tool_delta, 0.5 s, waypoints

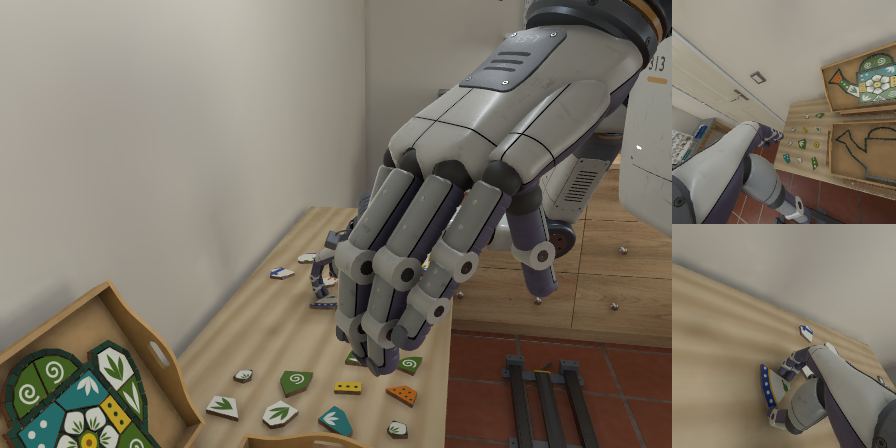R -20 518 1032, 0 100 0, -73 0 68, 48, tips 15 15 124, 24 78 125, 6 78 125, -10 40 66, -22 39 60. L 60 135 261, 0 100 0, 90 0 43, 96, tips 15 12 123, 21 -106 124, 4 -106 125, -13 -107 122, -28 -104 102. Base. Camera 1338, -1 33 94, 100 3 0

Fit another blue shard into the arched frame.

R500500500500500500474t501513499i499491499m500491499r500500498l501500498 L500500500
